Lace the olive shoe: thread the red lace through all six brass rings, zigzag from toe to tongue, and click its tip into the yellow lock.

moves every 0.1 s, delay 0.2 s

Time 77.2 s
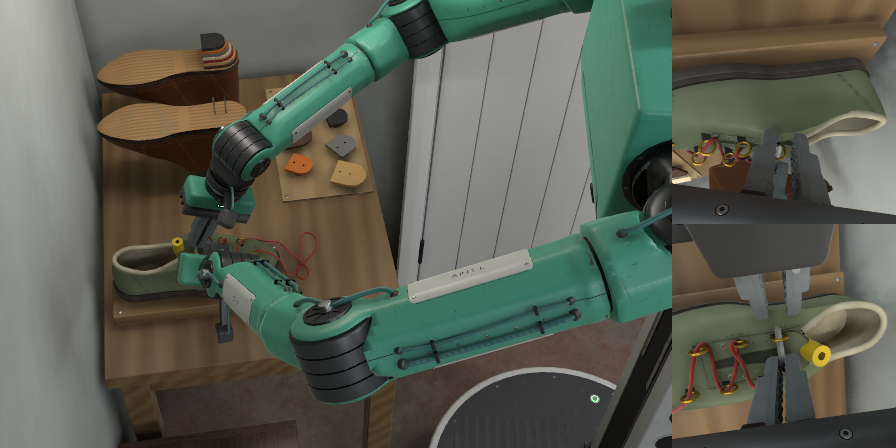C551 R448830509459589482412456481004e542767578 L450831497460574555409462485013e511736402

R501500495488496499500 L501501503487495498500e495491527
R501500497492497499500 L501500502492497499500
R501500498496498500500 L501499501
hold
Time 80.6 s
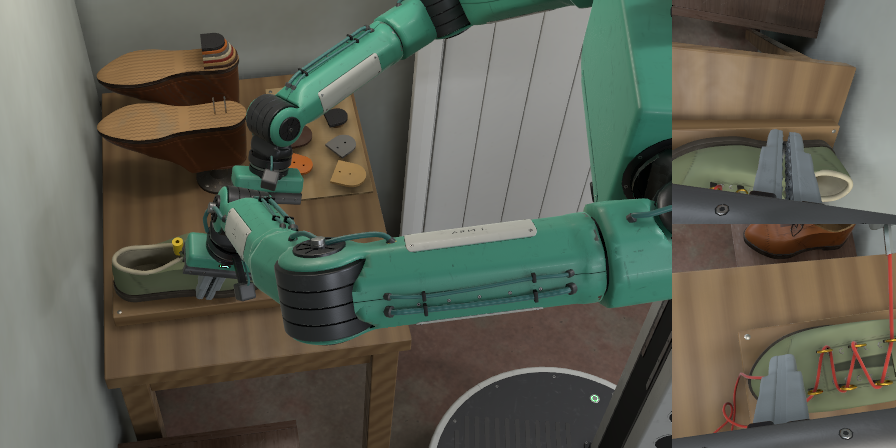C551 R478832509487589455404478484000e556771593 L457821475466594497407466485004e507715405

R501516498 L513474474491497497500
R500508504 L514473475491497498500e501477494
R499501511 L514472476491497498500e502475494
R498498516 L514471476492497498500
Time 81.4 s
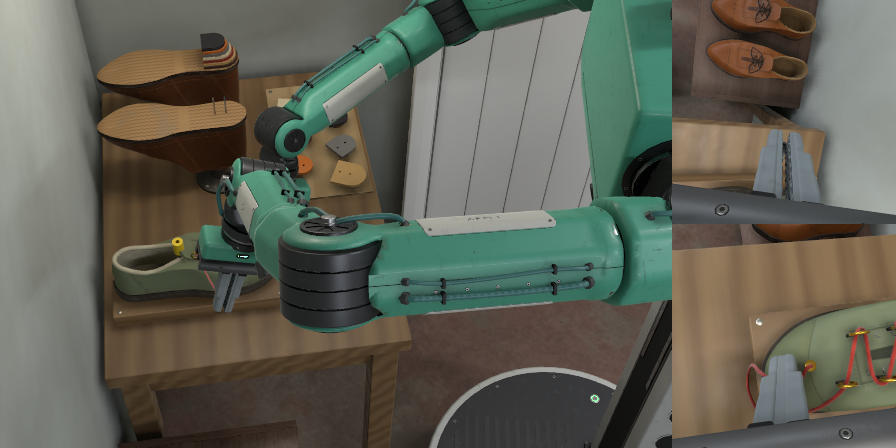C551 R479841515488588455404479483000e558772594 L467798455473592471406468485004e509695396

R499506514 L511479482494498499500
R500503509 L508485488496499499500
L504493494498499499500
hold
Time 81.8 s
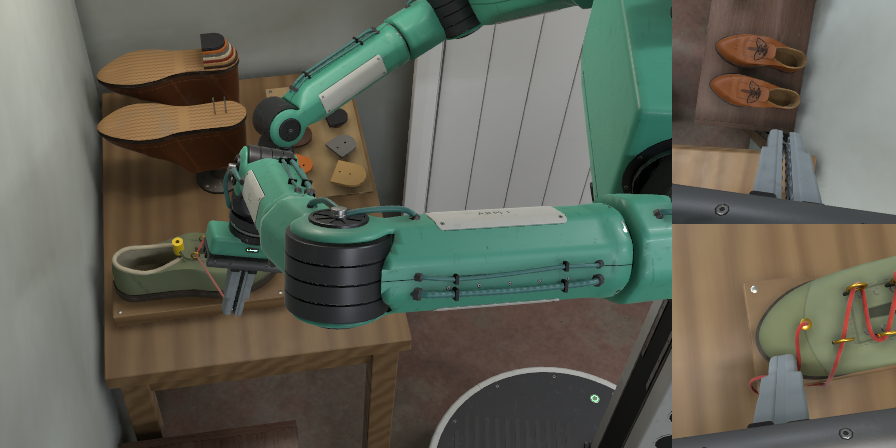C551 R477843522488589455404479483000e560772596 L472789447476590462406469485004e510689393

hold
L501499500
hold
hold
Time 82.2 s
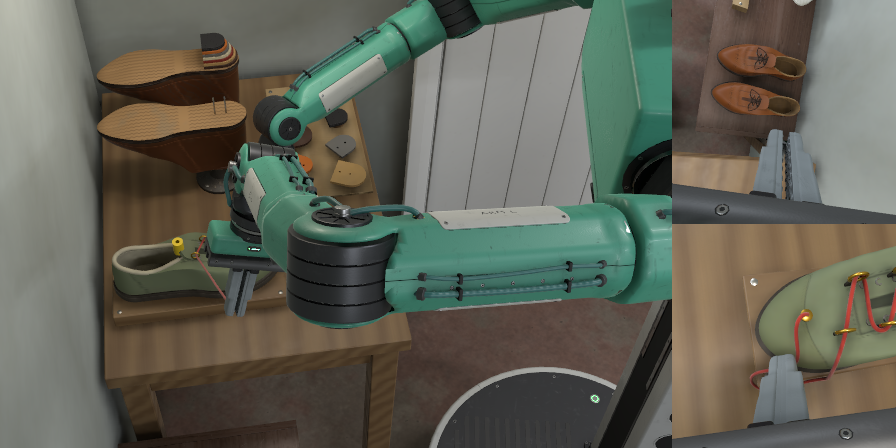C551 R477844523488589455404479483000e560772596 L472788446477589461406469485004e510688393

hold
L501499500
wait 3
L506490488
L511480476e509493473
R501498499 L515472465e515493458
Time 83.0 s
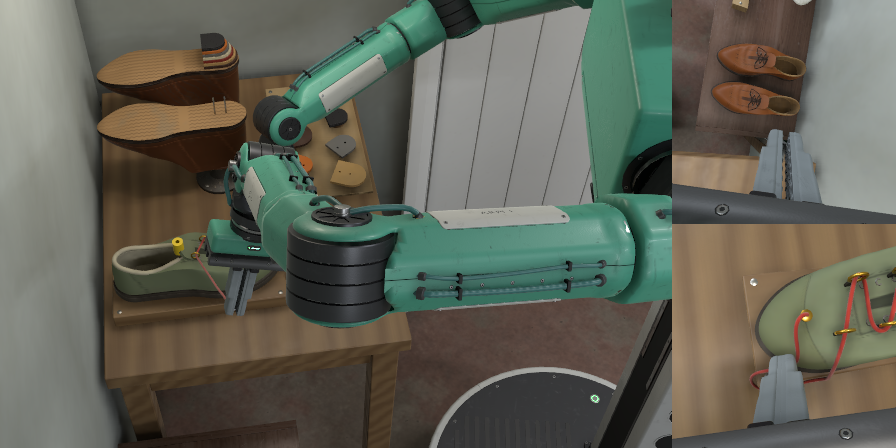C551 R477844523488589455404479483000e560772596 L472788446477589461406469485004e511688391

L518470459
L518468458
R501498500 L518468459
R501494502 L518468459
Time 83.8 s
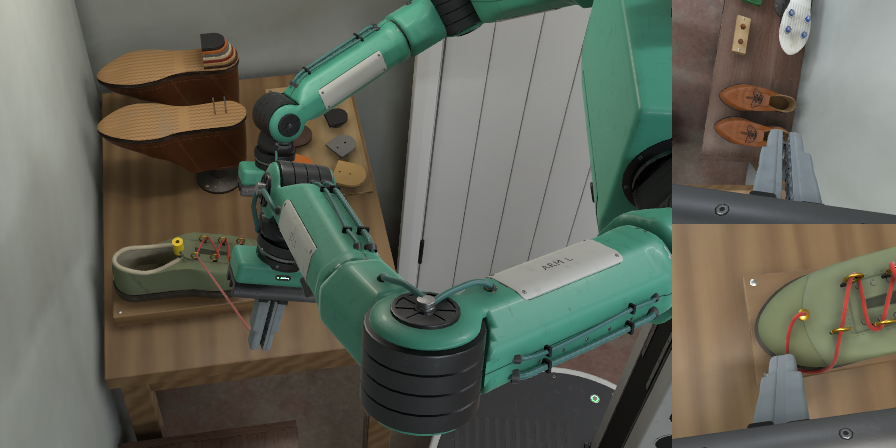C551 R477841523488589455404479484000e560770597 L486763415476590462406469485004e534676354

R492486496498500498500 L509485481e516505482
R490486496497500498500 L499499501503500502500e502503497
R491487497497501498500 L491512520507502503500e492506504
R492487497497501498500 L486523534512503504500e485513509
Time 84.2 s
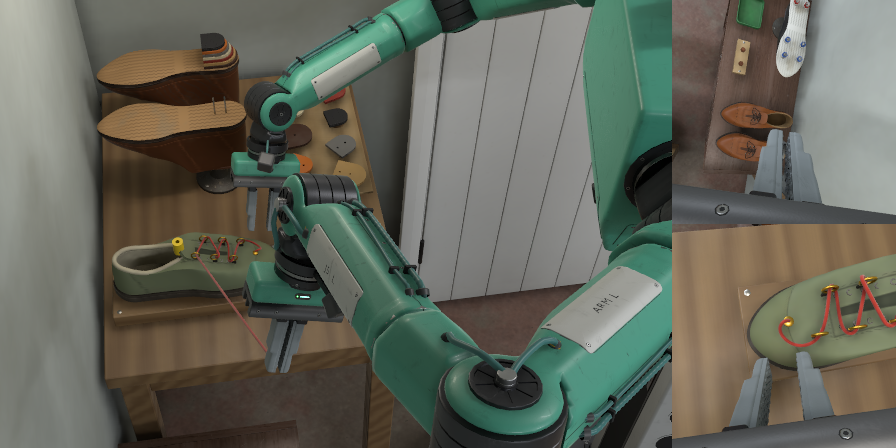C551 R474835522490588453403481485022e556769596 L490755404476590462406469485004e542679345

R492487497497500498500 L484528541515503505500e482516512
R491486496497500498500 L483529544516504506500
R492486496497501498500 L483530544516505506500
R492487496498501498500 L483530545517504506500
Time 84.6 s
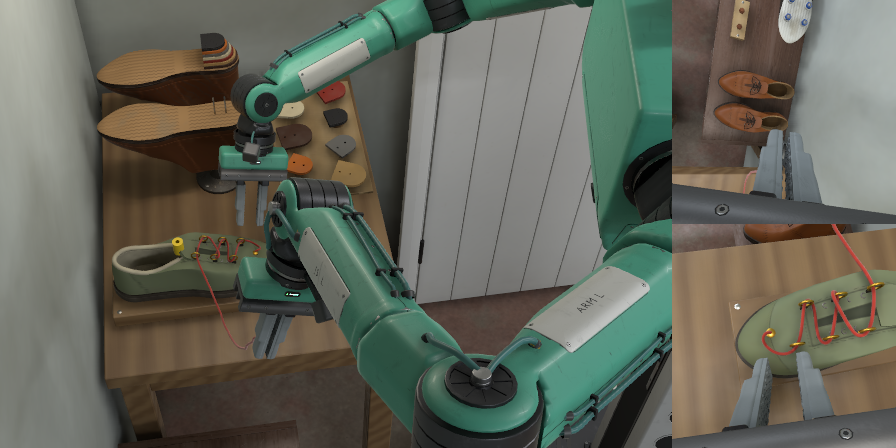C551 R469830521493586449402484486022e553767594 L484765418470593479408466482004e535685349

R492486496498500498500 L483529545517504506500e483524513
R491486496497500498500 L483528545517504506500e483523516
R491488497497501498500 L483528545517504506500
R490488496497501498500 L483528545517504506500
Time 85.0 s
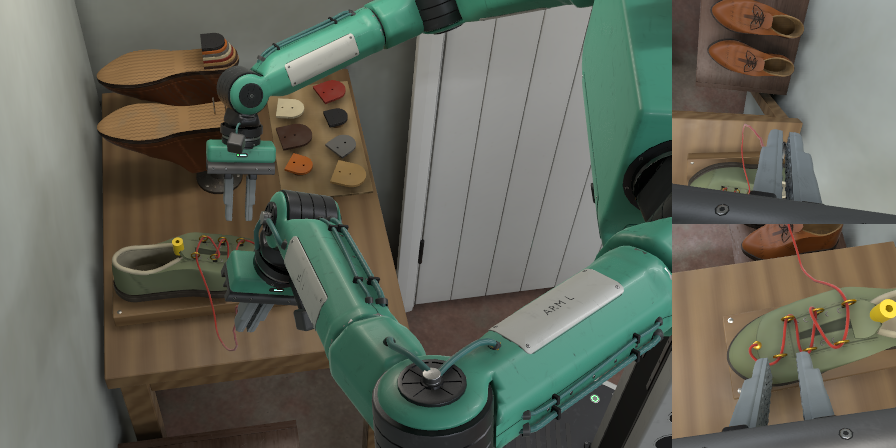C551 R465824519495584446402486487022e550765591 L476777436461592502410463479004e528694355

R489488496497500498500 L483528545517504506500
R489489495496500497500 L483527544517504506500
R488490496496501497500 L483527544516504506500
R488490496496501498500 L483527544516504506500e490538520
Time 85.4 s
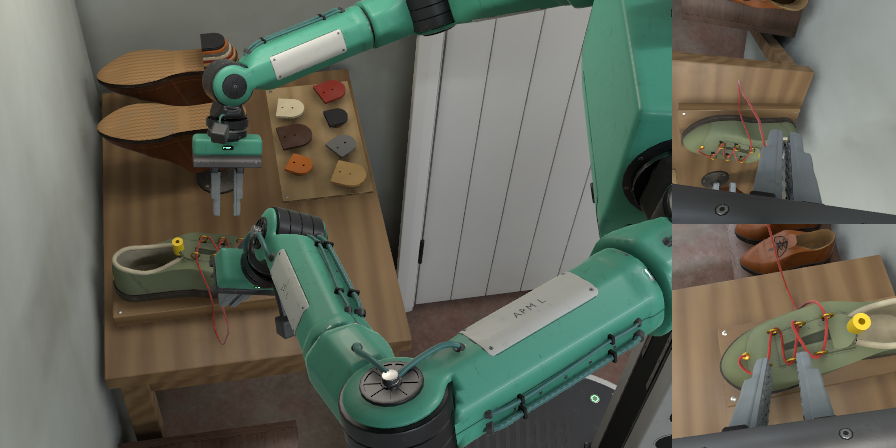C551 R461820517498581442401489489022e546764587 L468790455455586526411461475004e522708361

R489490497497501498500 L484526545517504506500e492542522
R489489496497501497500 L484525545516504506500e495546523
R489489496497501497500 L485524545516504506500e497549526
R489489496496500498500 L485523545515503506500
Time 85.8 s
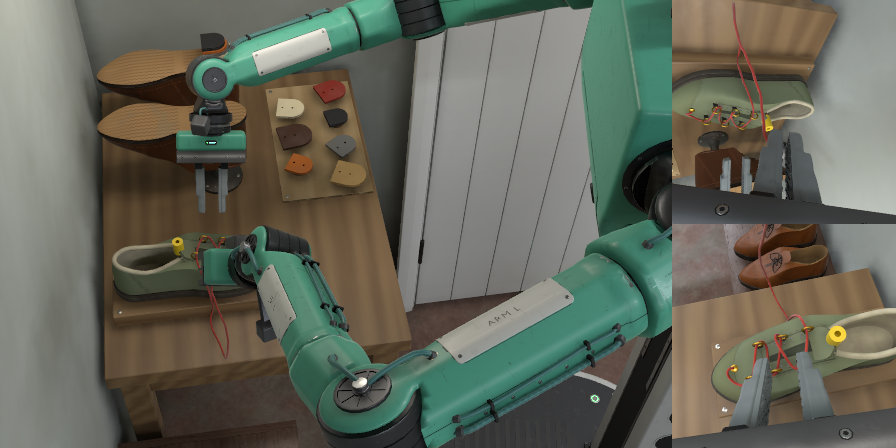C551 R455816516500578438401493491022e541762582 L460801473451574547413460471004e519725370

R489490497497500498500 L485522546514503506500
R490491497497501498500 L485520547513503505500
R494493497 L486519546513503505500
R498495499499500499500 L489515538511502504500
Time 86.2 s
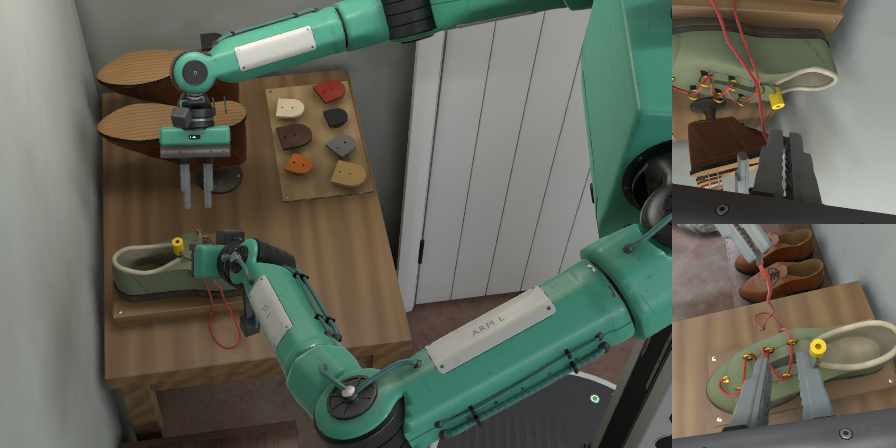C551 R450812514503575434400496492022e537760577 L453811492448558563415460467004e519745383

L493511527508501503500
L497505513
hold
L501498500
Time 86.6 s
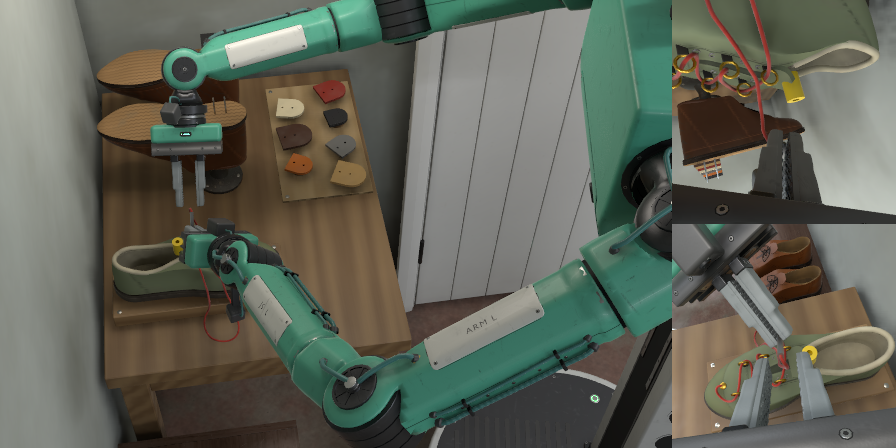C551 R448811514504574433400498492022e536759576 L448818506448547571415460464004e522757393

hold
hold
hold
L501499500
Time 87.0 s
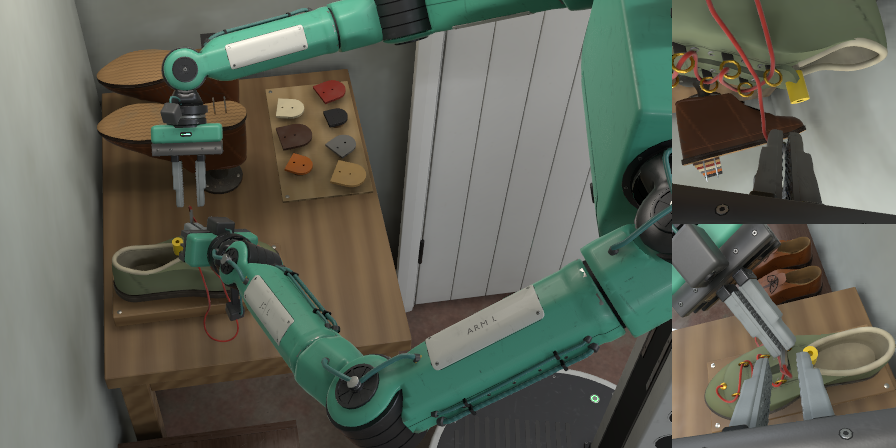C551 R448811514504574433400498492022e536759576 L448818506448547571416460464004e522757394

L500499500
hold
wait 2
R501504497500501501493
R501508494501501501500
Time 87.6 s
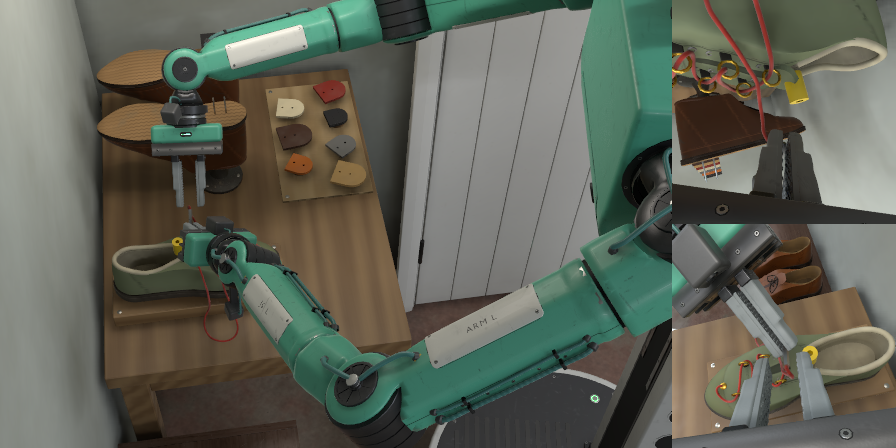C551 R448811514504574433400498492022e536759576 L447818506448547571416460464004e522757394

R501509493
R501506495
R502504497
hold
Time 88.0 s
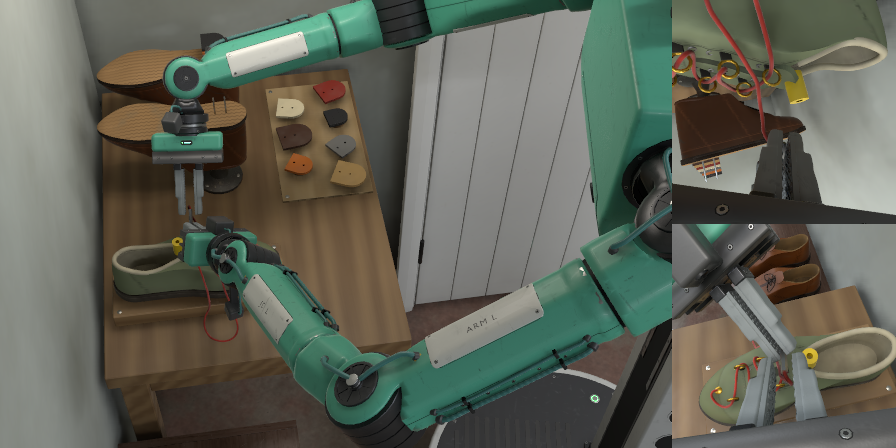C551 R448815511503574433400497493015e536760574 L447818506448547571416460464004e522757394

hold
R501499500501500500485
hold
R501498499500500500500
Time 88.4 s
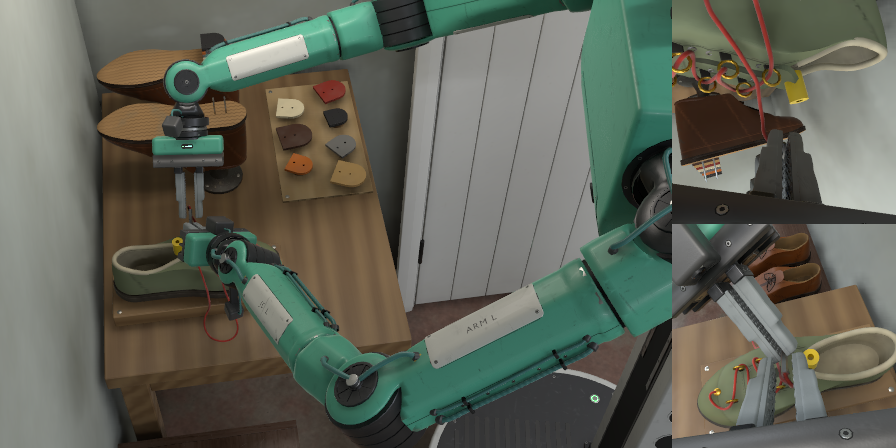C551 R448815511503575434400497493005e536760574 L447818506448547571416460464004e522757394

hold
L502499500500500500512
hold
hold
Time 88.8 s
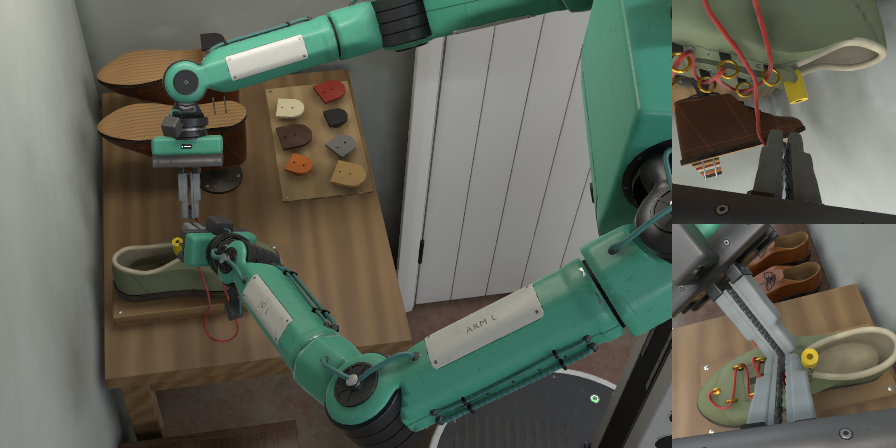C551 R448815511503575434400497493004e536760574 L447818506448547571416460464016e522757394

hold
R501499500501500500500 L502498498
R500499499506500501500 L506495491
R498498498512499502500 L509492484501499500534
R497497497516498502500 L510495484502495497500
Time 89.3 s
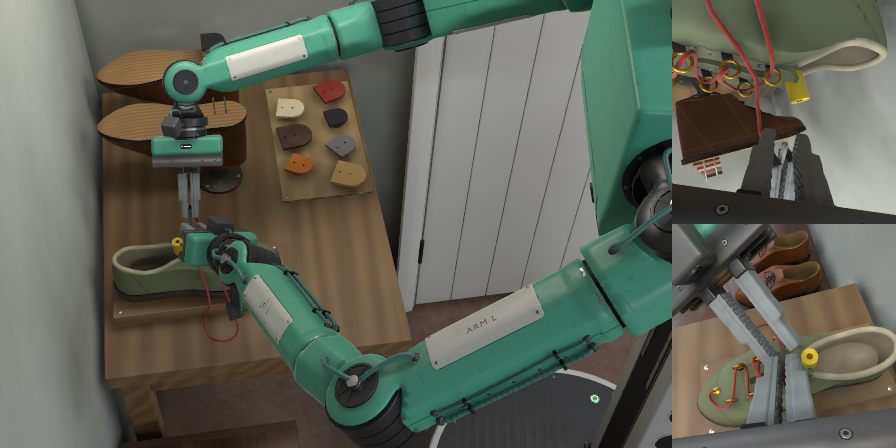C551 R448815511503577436400497493004e535760574 L448817505448547571416460464016e522757392

R496498497519498501500e484480487 L509499488502489493500
R495498498520499502500e483479485 L507503494503486491500
R495498499520499502500 L505504498503485491500
R496499498519499502500 L505505500503484491500
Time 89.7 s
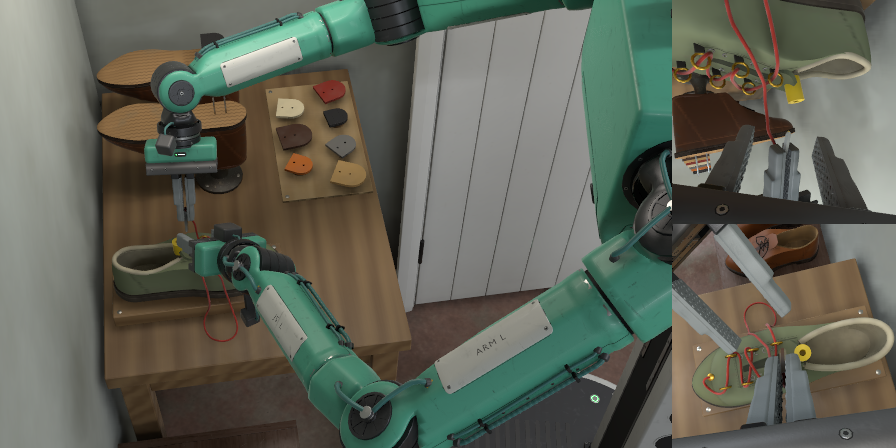C551 R446815510501591458401497490004e530753571 L451817500442549565418468452050e528763387

R496499498519499502500 L505505499503484491500
R496499497519498502500 L505504498503484492500
R495499496520498502500 L504504498503484491500
R497503497520499502500 L505505498503484491500
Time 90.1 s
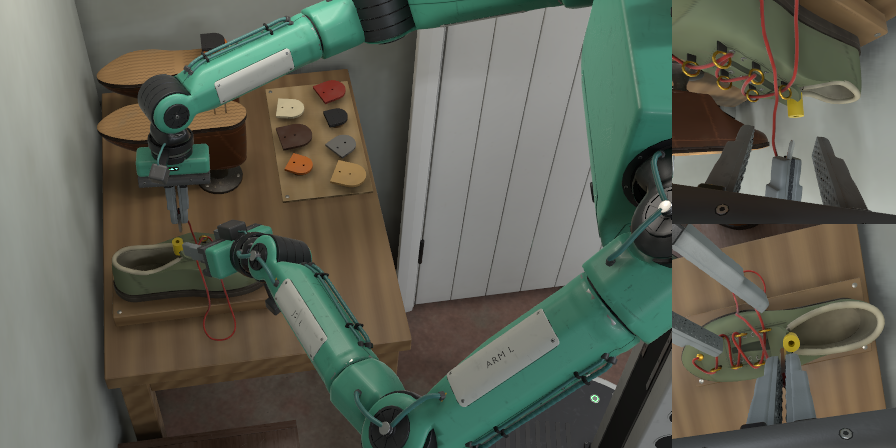C551 R443815509499599484401497487004e525747562 L453819500436555554428481433050e534772391

R499506497519499502500 L505505498503484491500e506512515
R501508498516499501500 L506505498503484491500
R501506498512499501500 L505504499502485491500
R502503499507499501500 L505504499502487493500
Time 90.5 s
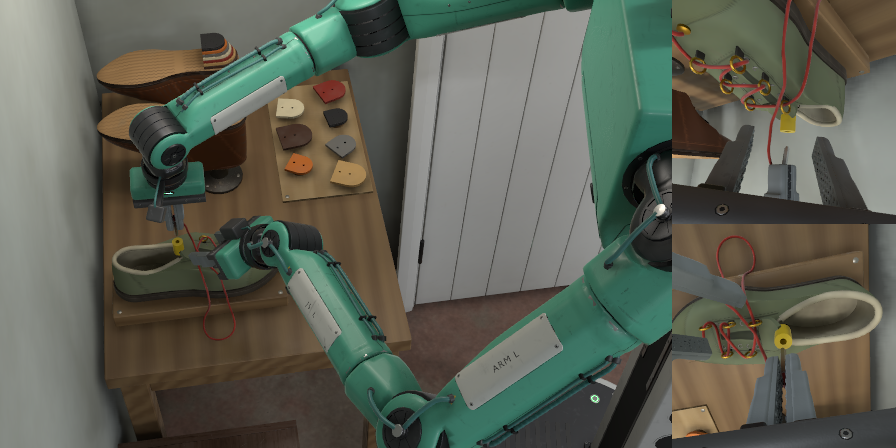C551 R442817508497599511401499484004e521744550 L455822499432562541444494417050e538778396

L504503500502490495500
L503501500501495497500
hold
hold
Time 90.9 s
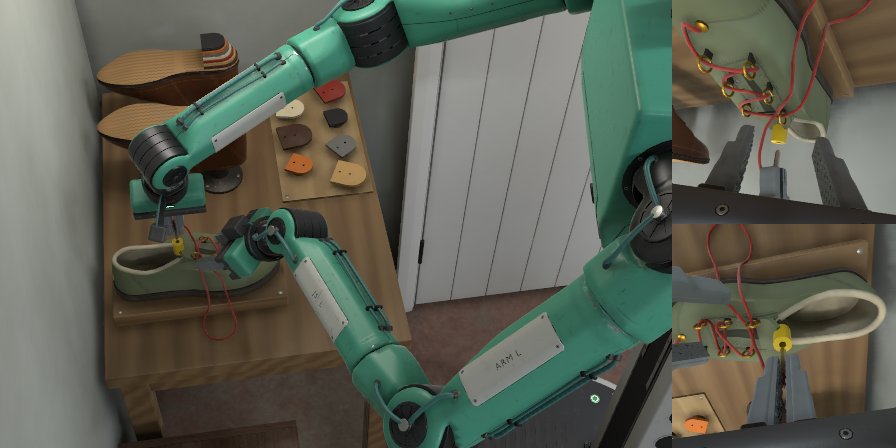C551 R442818508496598518401499483004e521744547 L456823498433566533457500410050e540781401

hold
hold
R502499501
R503499501
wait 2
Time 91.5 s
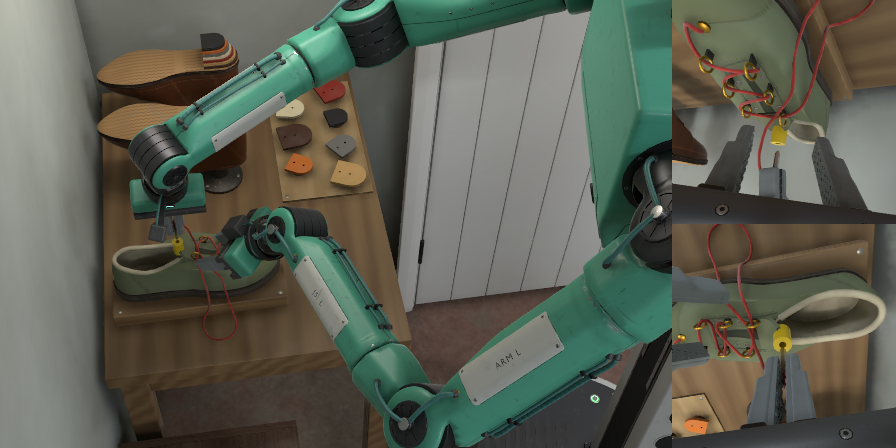C551 R442819508496598517401499483004e521744547 L456823498433566533456500410050e540781401

hold
R501501501
R500504501
R501506501500500499500
R501506500
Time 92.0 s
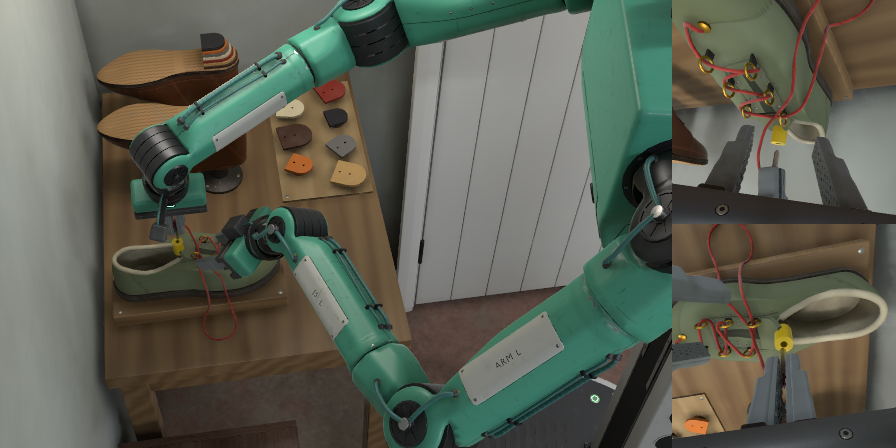C551 R442819508496598517401499483004e521744547 L456823498433566533456500410050e540781401

R502506500
R502506500
R502507500
R501508500
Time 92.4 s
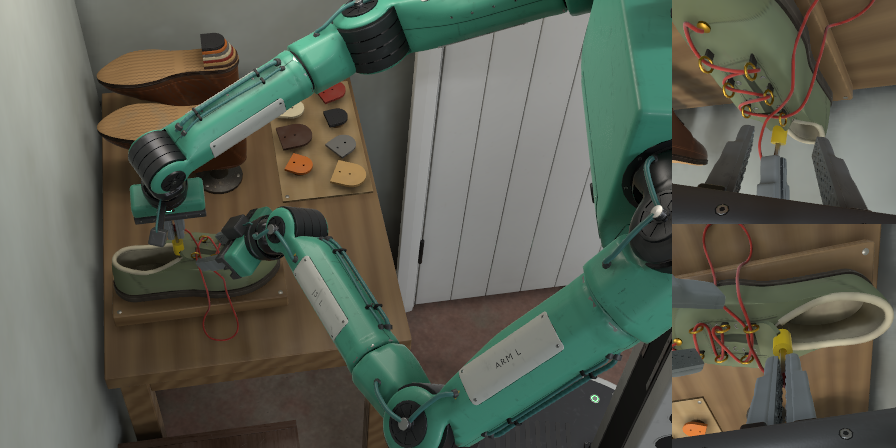C551 R442822508497598517401500483004e522745544 L456823498433566533456500410050e540781401

R502509500
R502512500
R502512501499500500500
hold
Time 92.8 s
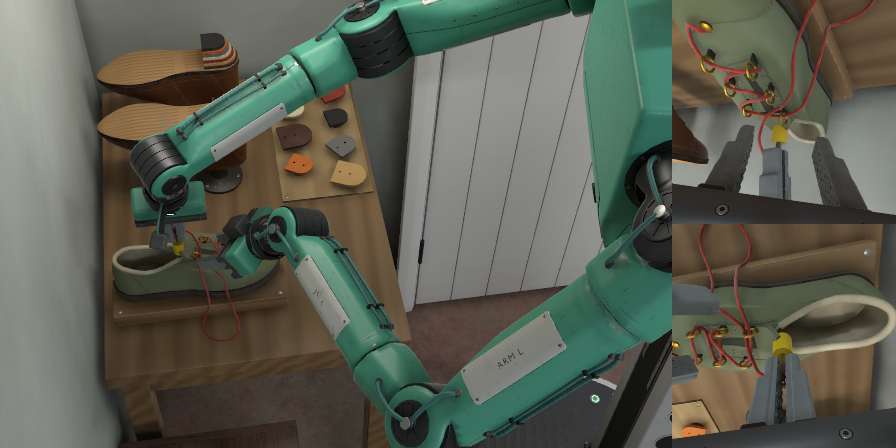C551 R442824508497598518401500483005e522746542 L457823498433566533456500410050e540781401

hold
hold
R502503501
R502500501
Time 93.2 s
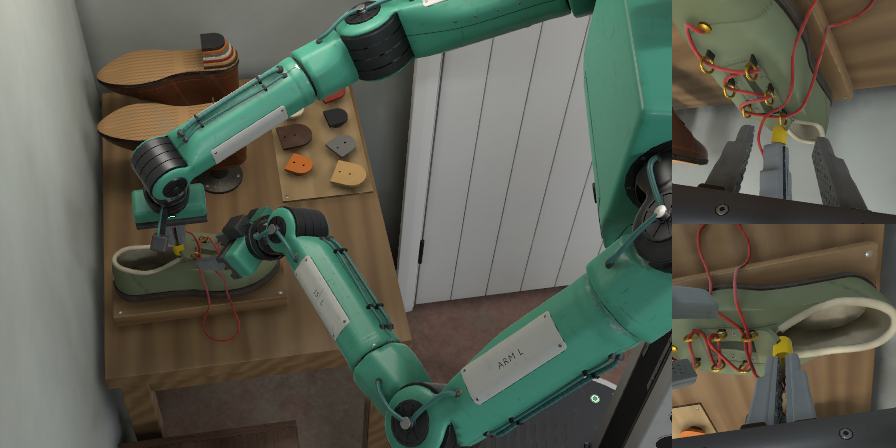C551 R442825508497598517401500483004e522746542 L456823498433566533456500410050e540781401

R502498501
R502497501
hold
hold
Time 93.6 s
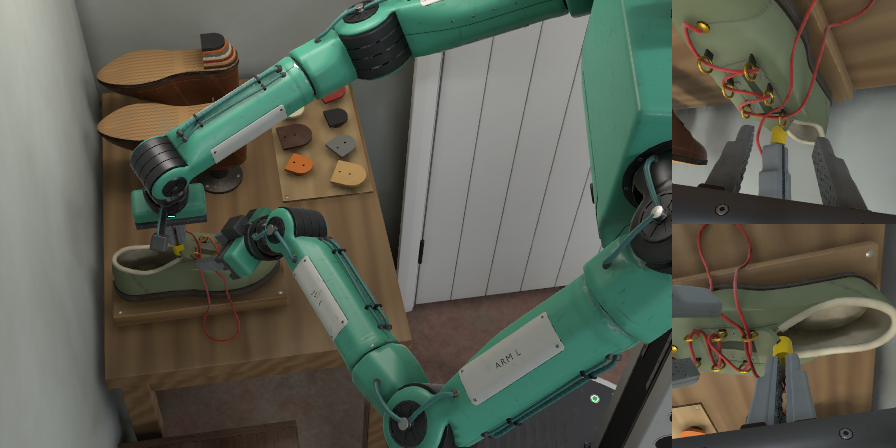C551 R442825508497599517401500483004e522746543 L456823498433567533456500410050e540781401

R502497501500500500519 L505496496
R502494501e498494496 L509492492
R502483500e496490502 L512490488
R503473502e496488510 L513489487
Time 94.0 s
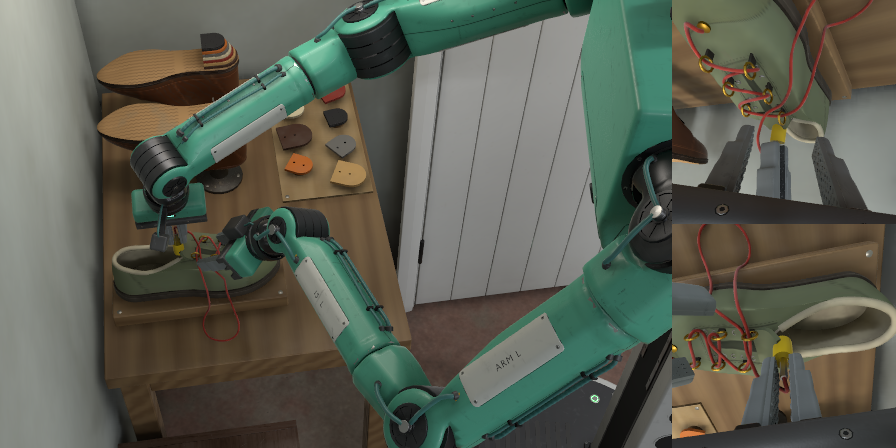C551 R442824508497599517401500483023e522746544 L458822497433567533456500410050e540781398

R507467510 L512489487
R512467520500500500536 L512488487
R516473529 L513488487
R518479533 L512488488
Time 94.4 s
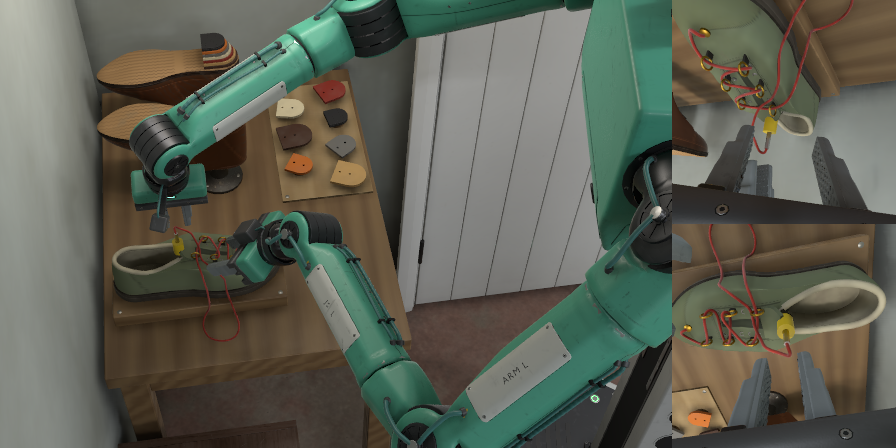C551 R444812512497598517401500483044e521741556 L463817491433566533456500410050e543781391

R517484529 L510490489
R513488521 L508493492
R508494511 L505496495
hold
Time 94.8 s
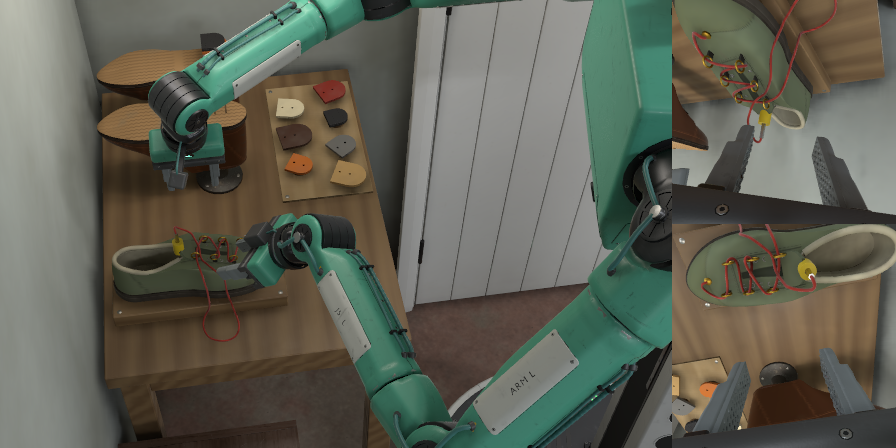C551 R450805524497599517401499483059e525740572 L467813487433566532456500410050e545780386

R501499500
hold
hold
hold
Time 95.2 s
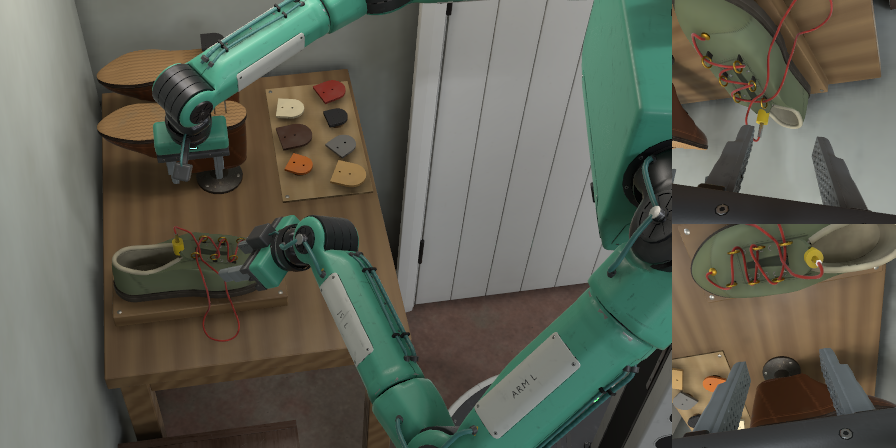C551 R451804524497599517401500483059e525740573 L467813486433567532456500410050e545780385

hold
hold
hold
hold
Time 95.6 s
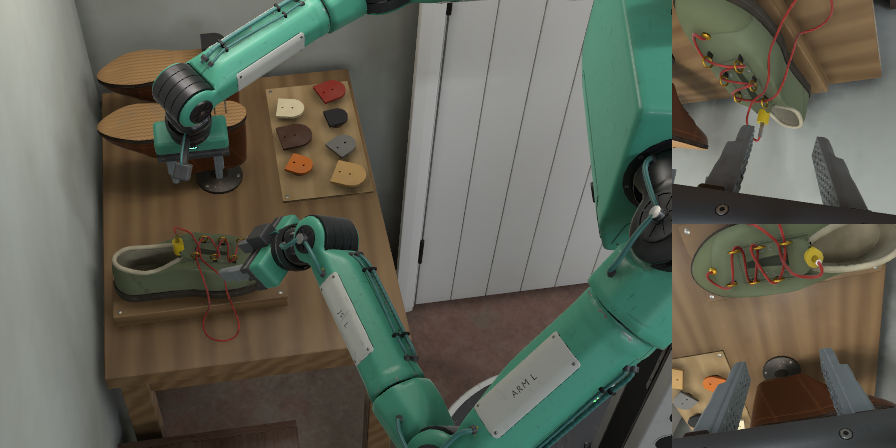C551 R451804525497599517401500483059e525740573 L467813486433566533456500410050e545780385

hold
hold
hold
hold
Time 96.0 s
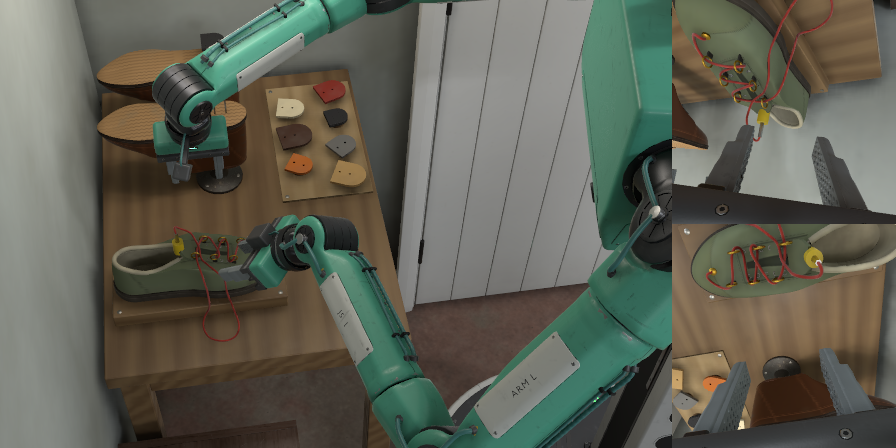C551 R451804524497599517401500483059e525740573 L467813486433566533456500410050e545780385

done
